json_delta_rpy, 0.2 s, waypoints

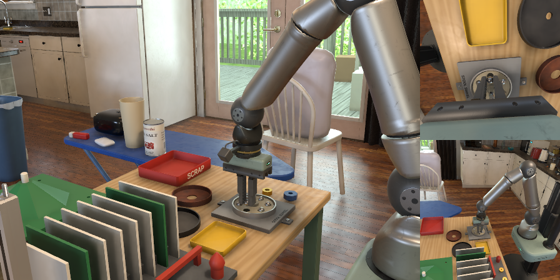R 425 -34 53, 0 0 -100, 100 0 0, 15. Base. Camera -58 817 533, 54 -78 -32, -83 -56 -2

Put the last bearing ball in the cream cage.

{"arm": {"position": {"x": -1.7, "y": -1.1, "z": -10.0}, "rotation": {"roll": -0.2, "pitch": 0.0, "yaw": -0.5}, "grip": 0.11}, "base": {"forward": 0.0, "left": 0.1, "turn_left": 0.0}}
